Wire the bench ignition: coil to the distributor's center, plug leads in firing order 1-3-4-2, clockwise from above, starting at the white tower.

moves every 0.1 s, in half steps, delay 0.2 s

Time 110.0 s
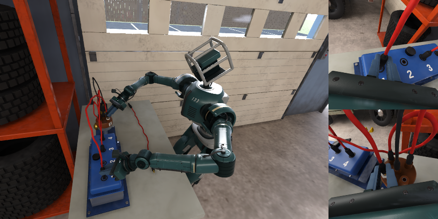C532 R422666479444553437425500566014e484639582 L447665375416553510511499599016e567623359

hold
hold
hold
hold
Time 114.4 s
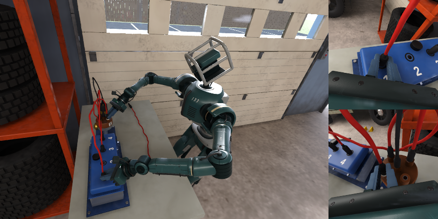C532 R422670478444554437425500566014e484640582 L447674375416553510511500599018e566625359

hold
hold
hold
hold
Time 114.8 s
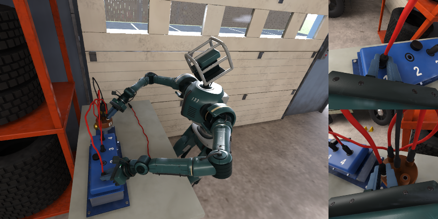C532 R422670478444554437425500566014e484640582 L447674375416553510511500599018e566625359

hold
hold
R501498502500500500500 L501498502
hold
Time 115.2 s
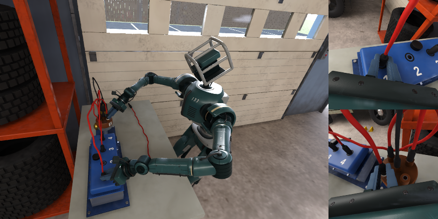C532 R422670478444554437425500566014e484640582 L447674375416553510511500599018e566625359

hold
hold
R503498501500500500510 L503498501500500500511
hold
R501504502
